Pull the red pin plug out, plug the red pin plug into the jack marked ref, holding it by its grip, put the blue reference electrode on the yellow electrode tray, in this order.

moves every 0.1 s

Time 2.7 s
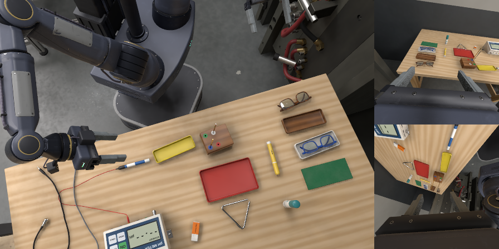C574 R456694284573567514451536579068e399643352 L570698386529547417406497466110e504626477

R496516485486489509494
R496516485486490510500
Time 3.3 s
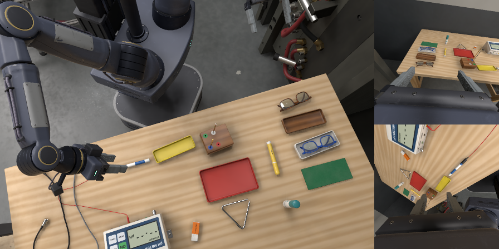C574 R454705274555583507427544552050e400642345 L570698386529547417406497466110e504627477

R496515485487489510495
R496515484486490510500
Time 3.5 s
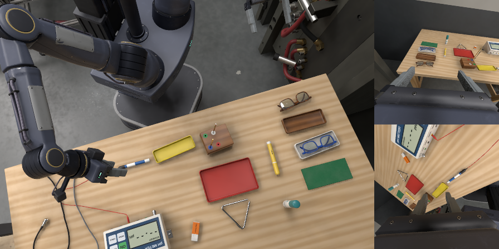C574 R453708270548587503420543542045e401642342 L570698386529547417406497466110e504627477

R496515484486490509494
R496515484486490509500e500501494
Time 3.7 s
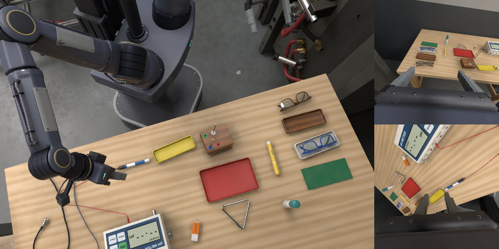C574 R453711267543590497414542531039e402641341 L570698386529547417406497466110e504627477

R496515484486490509494e500501494
R496514484487490509500e502500494
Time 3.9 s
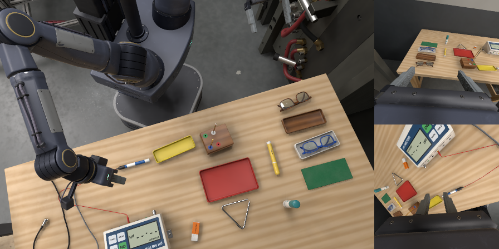C574 R452715263538592491410539520033e402642340 L570698386529547417406498466110e504626477

R496514484487489510494e504499494
R496512485486489510500
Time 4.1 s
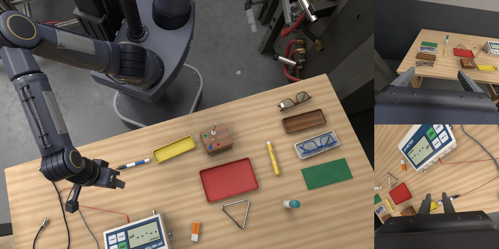C574 R451718260532594485406533509027e403642338 L570698386529547417406497466110e504627477

R497510488486490510495
R497509490486490509500
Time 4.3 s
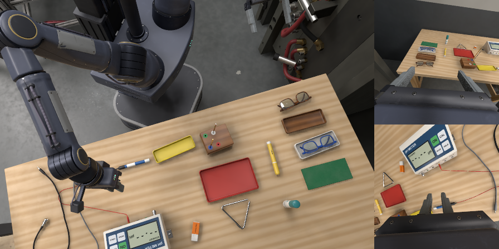C574 R451720257527594478404527499022e404641338 L570698386529547417406497466110e504627477

R498509490487489509500
R498513487487489509500
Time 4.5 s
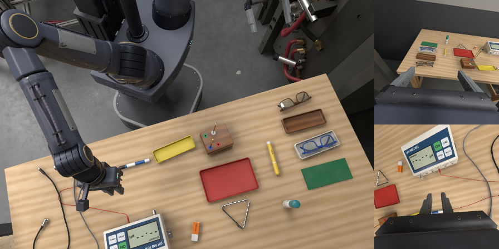C574 R450722255523593470403520488022e404641338 L570698386529547417406497466110e504627477

R500519482486490509500
R500522481487490509500
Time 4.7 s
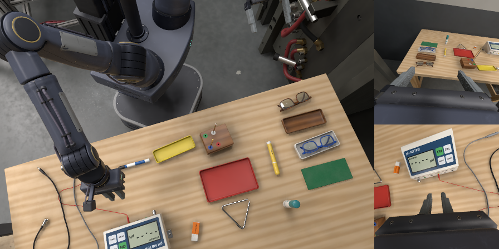C574 R450727250520591463403512479022e406640336 L570698386529547417406497466110e504627477

R501519485488491509500
R501513490490493507500
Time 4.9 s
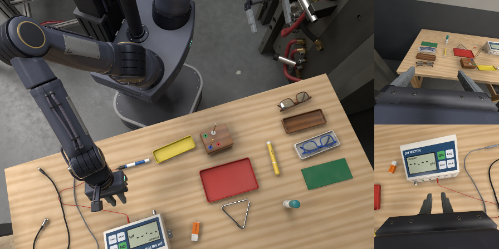C574 R451731247517588456404504472022e410638333 L570698386529547417406497466110e504627477

R501507495493495505500
R500503498496497502500
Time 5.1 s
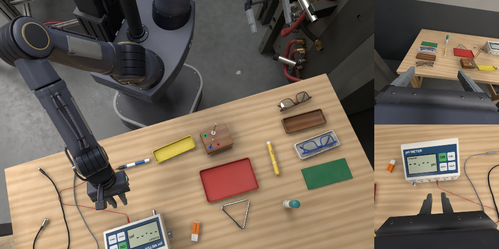C574 R451732246516587453405500468022e412637332 L570698386529547417406497466110e504627477

hold
hold
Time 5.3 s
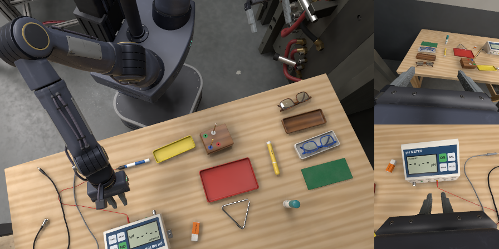C574 R451732246516587453405500468022e412637332 L570698386529547417406497466110e504627477

hold
hold
R500503498
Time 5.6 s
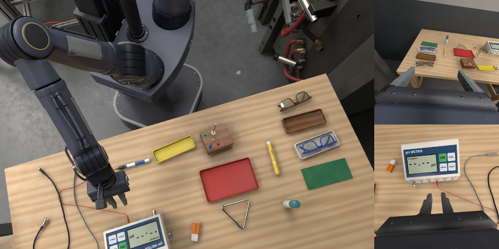C574 R451732246516587453405500468022e412637332 L570698386529547417406497466110e504627477

R501508495
R503516490
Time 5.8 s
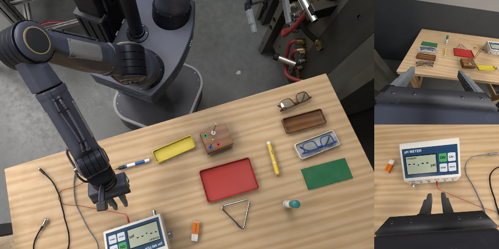C574 R451735245516587453405500468022e413638330 L570698386529547417406497466110e504627477

R503523486e504509473
R503527484e502513470
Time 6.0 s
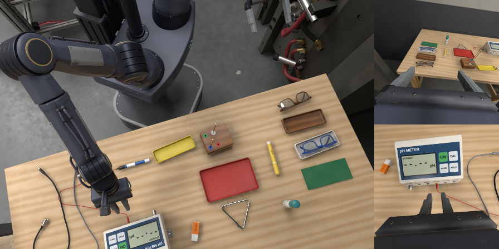C574 R452741241516587453405500468022e414639324 L570698386529547417406497466110e504627477

R503526485e502514471
R503522488e503513476
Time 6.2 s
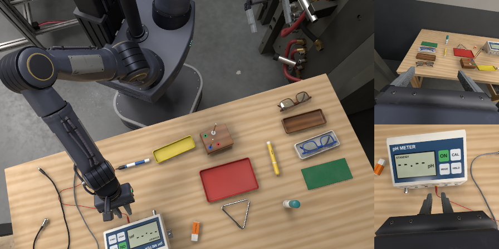C574 R453746238516587453405501468022e414643318 L570698386529547417406498466110e504626477

R503517491e503510482
R502512494
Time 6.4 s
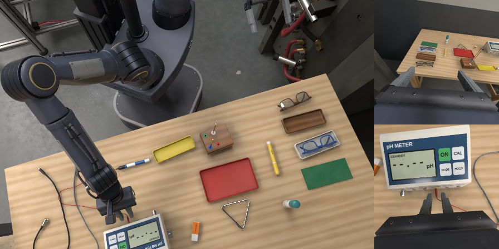C574 R453750236516587453405501468022e415645314 L570698386529547417406497466110e504626477

R501508496
R500504498
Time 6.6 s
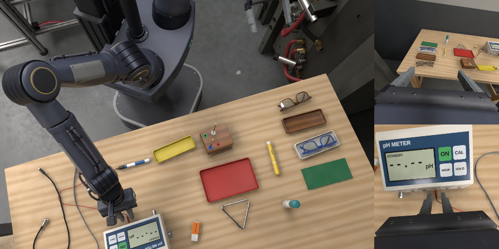C574 R454752235516587453405500468022e415646312 L570698386529547417406497466110e504626477

hold
R500499501
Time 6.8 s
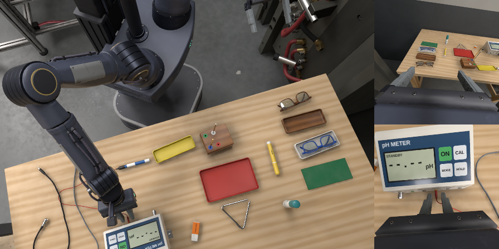C574 R454752235516587453405500468022e415647311 L570698386529547417406497466110e504626477

R500499501500500501478
hold
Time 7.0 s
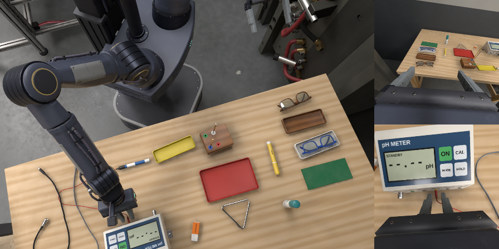C574 R454752235516587453405500468022e416646311 L570698386529547417406497466110e504626477

R500499501500500500500
hold
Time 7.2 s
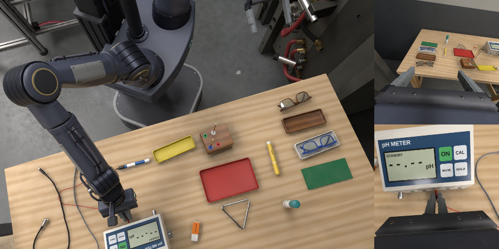C574 R454752235516587453405500468005e416646311 L570698386529547417406497466110e504626477

hold
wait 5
R499498502
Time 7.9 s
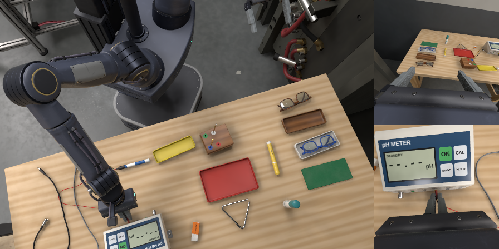C574 R454752235516587453405500468005e416646311 L570698386529547417406497466110e504626477

hold
hold
hold
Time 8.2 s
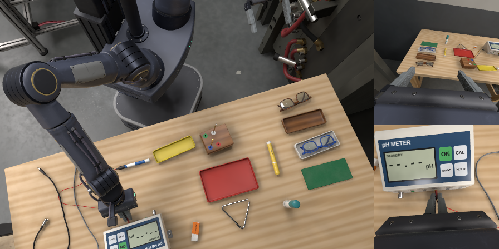C574 R454752235516587453405500468005e416646311 L570698386529547417406497466110e504626477

R498498505
R497498508
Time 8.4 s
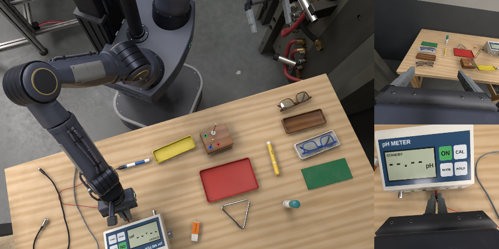C574 R454752235516587453405500468005e416646311 L570698386529547417406497466110e504626477

R496498511
R496498512
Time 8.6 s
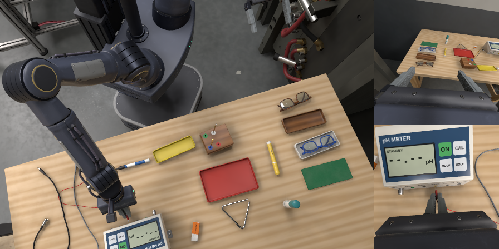C574 R453752238516587453405500468005e416645313 L570698386529547417406497466110e504626477

R500498512
R506499511
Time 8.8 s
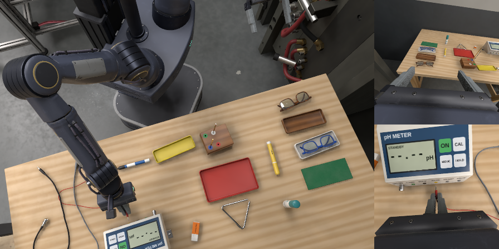C574 R453751240516587453405500468005e417643314 L570698386529547417406497466110e504626477

R514499509
R518499507
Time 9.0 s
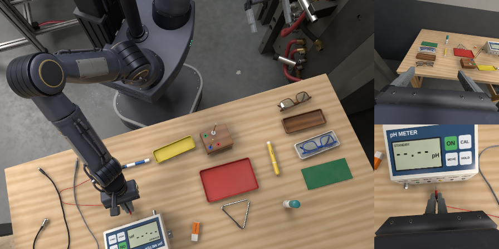C574 R456751242516587453405500468005e420642314 L570698386529547417406497466110e504626477

R515499502
R508500498
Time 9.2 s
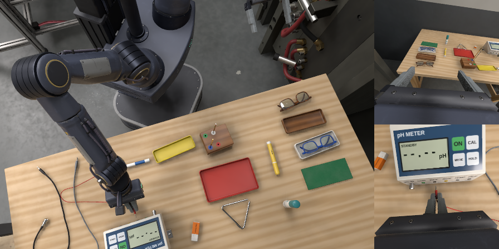C574 R459751242516587453405500468005e424640313 L570698386529547417406497466110e504626477

R503500497
hold
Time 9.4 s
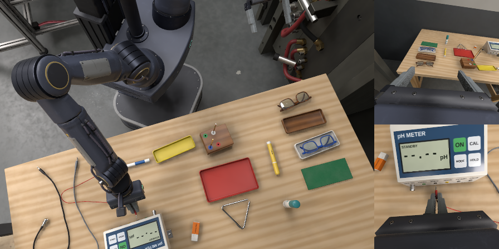C574 R459752241516587453405500468005e424641312 L570698386529547417406497466110e504626477

hold
R500499501
hold
R501500500
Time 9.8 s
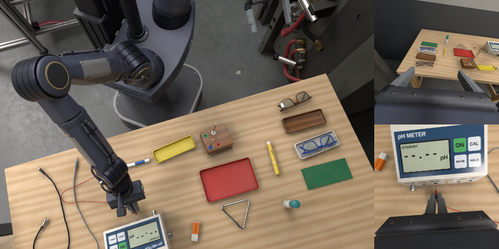C574 R460752241516587453405500468005e424641312 L570698386529547417406497466110e504626477

R501500498
R501499497
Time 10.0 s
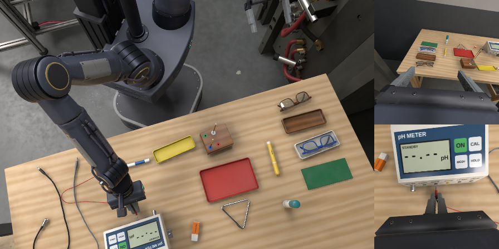C574 R460752241516587453405500468005e424641312 L570698386529547417406497466110e504626477

R501499497
R501499497
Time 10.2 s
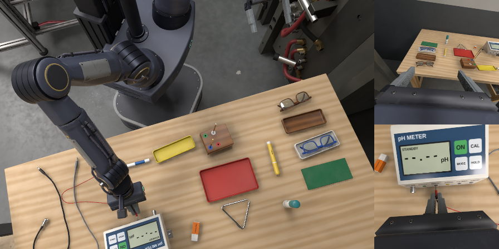C574 R460752240516587453405500468005e423642311 L570698386529547417406497466110e504626477

R501499496
R502499495
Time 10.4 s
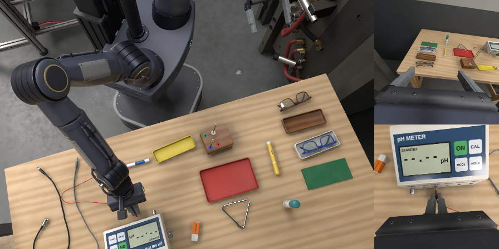C574 R460752239516587453405500468005e423643311 L570698386529547417406497466110e504626477

R502499493
R503499493
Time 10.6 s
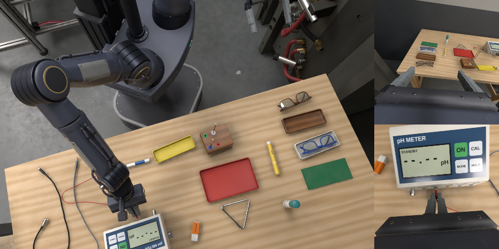C574 R461752238516587453405500468005e422643310 L570698386529547417406497466110e504626477

R503499493
hold
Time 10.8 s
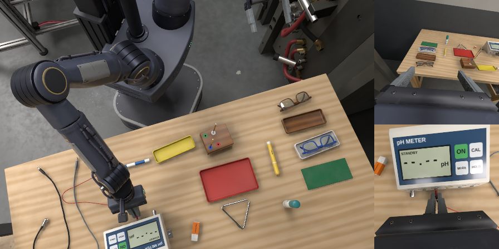C574 R461752237515587453405500468005e422644309 L570698386529547417406497466110e504626477

hold
R501499497
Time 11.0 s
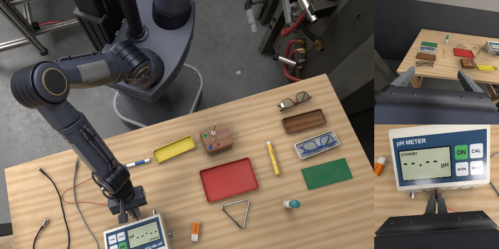C574 R461752237515587453405500468005e422644309 L570698386529547417406497466110e504626477

hold
R501499498
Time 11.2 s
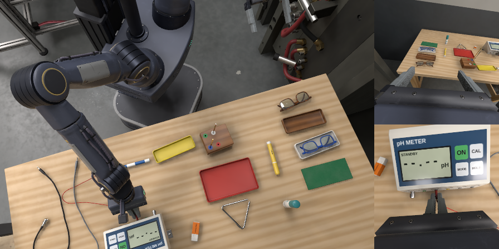C574 R461752237515587453405500468005e422644309 L570698386529547417406497466110e504626477

R500499500
R500499502
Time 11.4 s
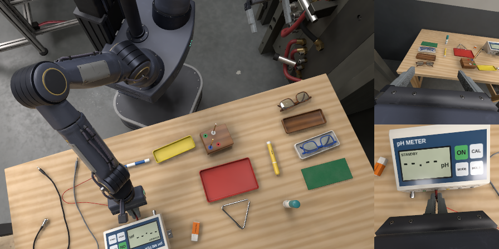C574 R461752237516587453405500468005e422644309 L570698386529547417406497466110e504626477

R500499503
hold
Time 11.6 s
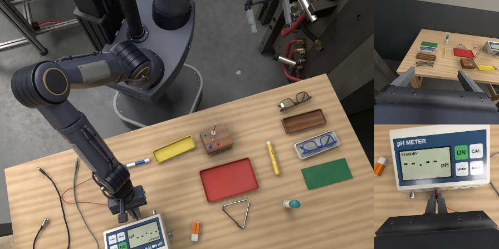C574 R461752237516587453405500468005e422644310 L570698386529547417406497466110e504626477

hold
R500499503500500500515
hold
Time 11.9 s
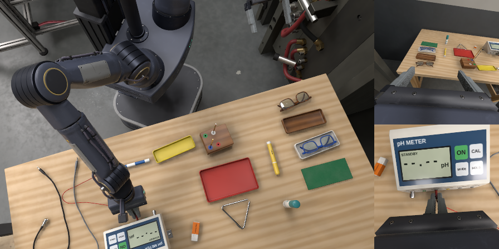C574 R461752237516587453405500468005e423644310 L570698386529547417406497466110e504626477

hold
hold
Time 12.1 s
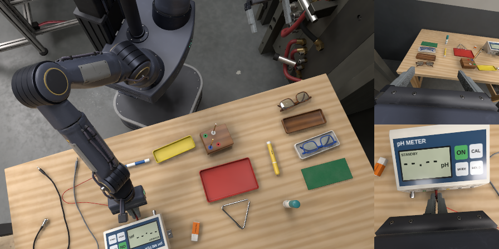C574 R461752237516587452405500469005e423643310 L570698386529547417406497466110e504626477

hold
hold
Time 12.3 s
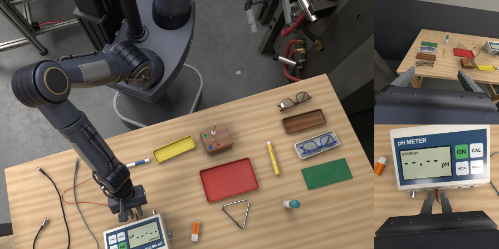C574 R461752238516587453405500468020e423643310 L570698386529547417406497466110e504626477

hold
hold
R498494503
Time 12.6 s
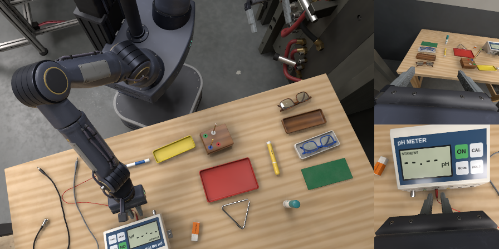C574 R461752238516587453405500468020e423643310 L570698386529547417406497466110e504626477

R497488507
R495478515
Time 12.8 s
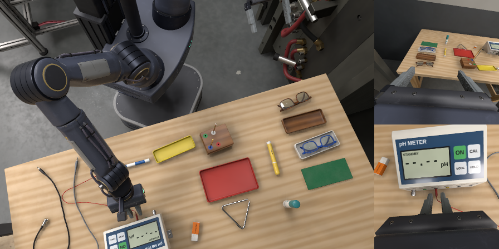C574 R460749239516587453405500468020e422642312 L570698386529547417406497466110e504626477

R493472521500499500500
R493477522500494500500
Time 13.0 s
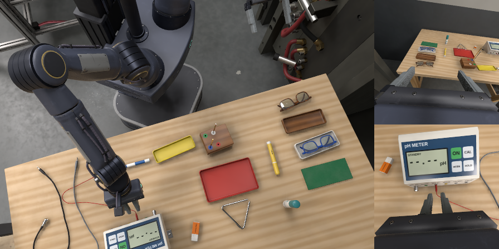C574 R459744243516587453405500468020e422638319 L570698386529547417406497466110e504626477

R495486519501488501503
R496493515501484501500
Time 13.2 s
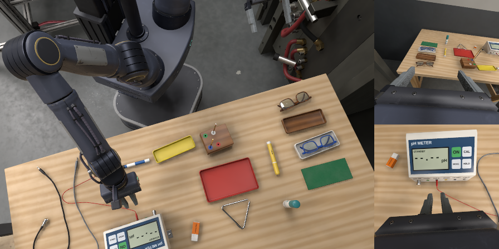C574 R458741247519587455408499461020e417637324 L570698386529547417406497466110e504626477

R496495513501481501500
R496496513501481502500
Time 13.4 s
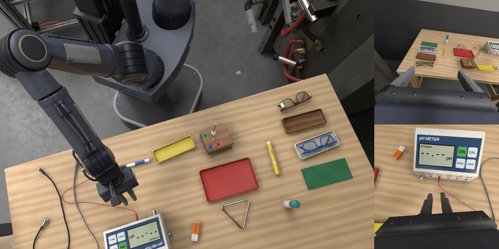C574 R457740250524588458415499448020e408642327 L570698386529547417406497466110e504626477

R496497514501481502505
R496498516501481501500
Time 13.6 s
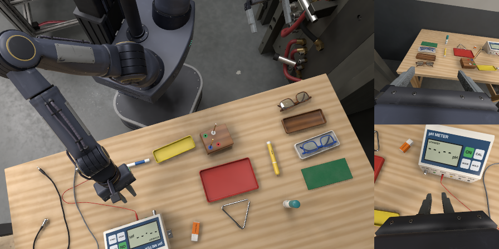C574 R456739253528588462423498437025e401647329 L570698386529547417406497466110e504626477

R495499517501481501500
R495499517501481502500
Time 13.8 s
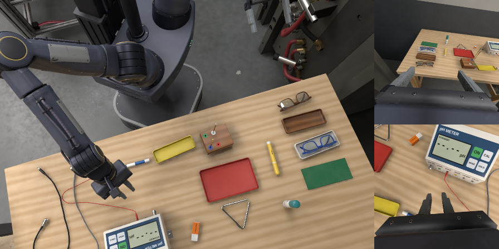C574 R455739256533589467432498426025e394653332 L570698386529547417406497466110e504626477

R496499517501481502500
R495498517501481502500
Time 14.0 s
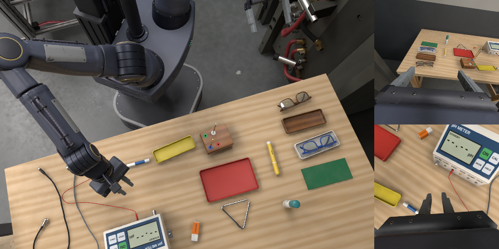C574 R454739260535589473443497418025e389657334 L570698386529547417406497466110e504626477

R494498517501481502504
R495499517501481502500
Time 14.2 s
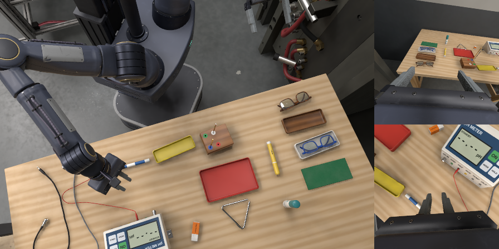C574 R452738263537590478455497411025e386661335 L570698386529547417406497466110e504626477

R495499517501481501505
R495499517501481501500
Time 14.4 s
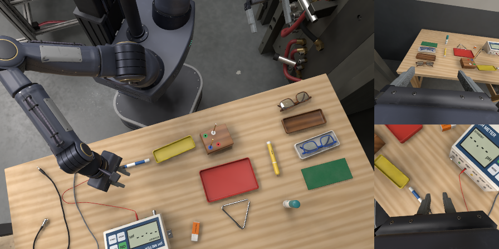C574 R451738267539591484468497405030e383665337 L570698386529547417406497466110e504626477

R494498518501481502500
R494498518501481502500
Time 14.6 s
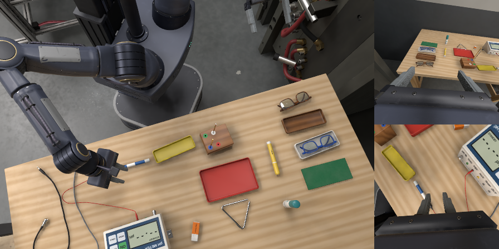C574 R450738270540591490482497402030e382668338 L570698386529547417406497466110e504626477

R494498517501481502500
R495499513501481502500e495513496
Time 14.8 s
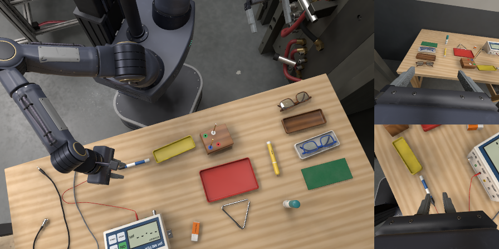C574 R449738274540592496496498400030e380670338 L570698386529547417406497466110e504626477

R497501511502481502503
R499505511501482502500
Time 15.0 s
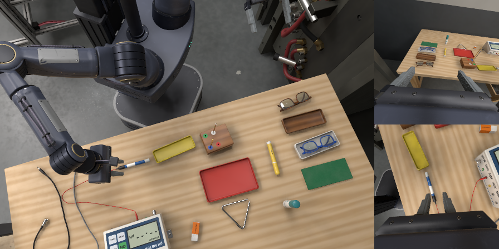C574 R448738276538592503510499401030e379673337 L570698386529547417406497466110e504626477

R500508511501484502500
R501507507501489501500
